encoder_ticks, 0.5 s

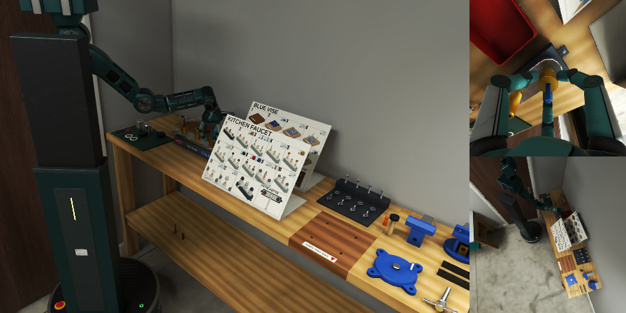R joints 77 37 63 32 -77 125, 258 -511 99, 0 0 -100, -93 38 0, 35, tips 0 -26 152, 22 13 151, -22 13 152. Torso joints 833. Base. Camera -1285 -526 791, 89 -6 -45, -4 -100 5
2923,2472,2768,2417,1169,3468,35,0,-26,152,22,13,151,-22,13,152,833,0,0,2048

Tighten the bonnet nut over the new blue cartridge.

2940,2590,2539,2505,1015,3080,25,0,-21,150,16,9,149,-14,8,149,833,0,0,2048
